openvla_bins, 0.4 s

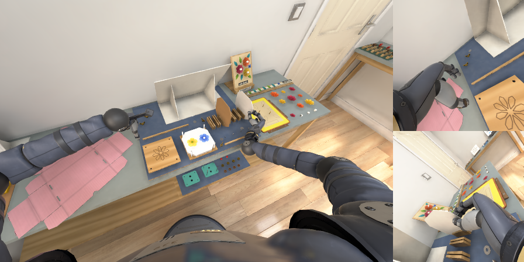R 304 -101 800, -24 -78 58, 97 -19 15, 1, tips 15 38 125, 24 54 126, 7 55 126, -10 40 66, -21 39 60. L -279 -1 670, 0 59 80, 39 74 -54, 66, tips 15 -6 125, 24 -87 126, 7 -88 126, -10 -40 66, -21 -39 59. Base. Head -8 53. Camera 678, 0 -60 -80

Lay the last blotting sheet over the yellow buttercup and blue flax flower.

132 112 96 130 128 128 0 129 135 125 127 124 126 127 125 126 128 128 126 128 128 126 128 128 128 128 128 128 176 128 128 128 128 128 128 128 128 128 128 128 128 128 128 128 128 128 128 128 128
